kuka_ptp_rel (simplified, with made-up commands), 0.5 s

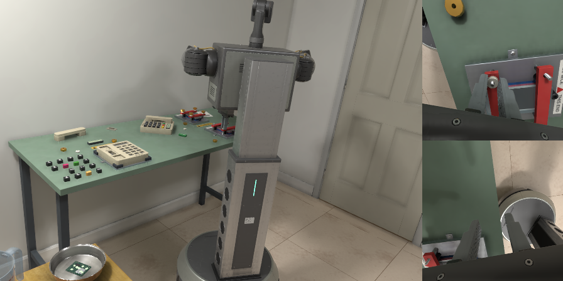R joints 93 33 -115 122 -68 -10 51, 418 -229 96, 0 0 -100, -82 -58 0, 38. L joints 88 -6 -114 103 -68 -8 118, 386 -12 60, 0 0 -100, 98 18 0, 17. Torso joints 780. Base. Camera -1465 615 692, 90 -27 -35, -25 -96 10

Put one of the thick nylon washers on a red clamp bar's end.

L: PTP_REL {A1 -0.05, A2 -0.06, A3 -0.01, A4 -0.13, A5 0.01, A6 0.02, A7 -0.06}
L: GRIP(27.7)
